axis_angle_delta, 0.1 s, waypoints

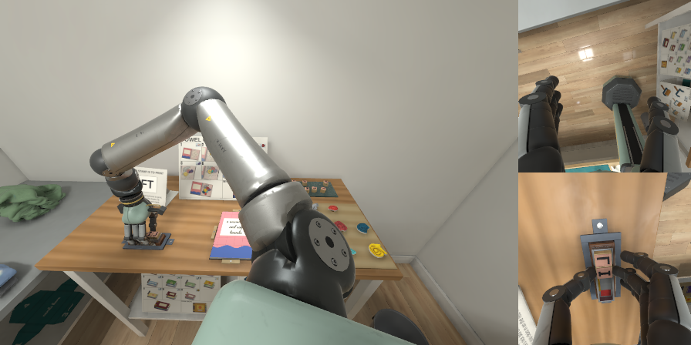R 582 -334 47, -3 5 -100, -31 95 6, 20, tips 0 -20 144, 23 31 147, 0 18 146, -23 31 147. L 553 278 264, 0 0 -100, 0 -100 0, 126, tips 0 76 145, 23 -74 147, 0 -74 147, -23 -74 147. Base. Head -71 33. Camera 84 -85 567, 27 -79 -55, -95 -32 0

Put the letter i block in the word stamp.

right position: 0.0 0.0 0.1; gripper: 0.5; thumb: 0.0 -0.2 -0.1; index: 0.0 0.3 0.0; middle: 0.0 -0.1 -0.1; ring: 0.0 0.3 0.0
left position: 0.0 -0.1 0.0; rotation: -0.38 -0.90 0.21 0.1
base: 0.0 0.0 0.0
head: 0.3 0.0
